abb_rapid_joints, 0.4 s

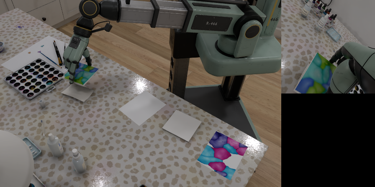R joints 83 101 101 101 27 -75 -53, 213 -646 91, -3 -6 -100, 84 -54 1, 67, tips 15 -11 123, 15 99 125, 6 44 74, -10 41 66. Torso joints 415. Camera 962 -467 711, -70 4 -71, 8 100 -2
MoveAbsJ [83.4,101.3,101.3,100.8,27.1,-74.9,-53.2], vmax, fine, tool0;
g_MoveTo 67.4;
Set_thumb [15.0,-10.9,122.8];
Set_index [15.2,99.2,125.4];
Set_middle [6.2,43.8,74.4];
Set_ring [-10.1,40.5,66.0];
Set_torso [415.1];

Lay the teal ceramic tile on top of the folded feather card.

MoveAbsJ [83.0,97.5,107.3,106.9,27.3,-71.2,-54.6], vmax, fine, tool0;
g_MoveTo 52.8;
Set_thumb [14.0,-4.9,123.8];
Set_index [14.5,88.3,127.5];
Set_middle [6.3,43.8,74.5];
Set_ring [-10.0,40.6,65.6];
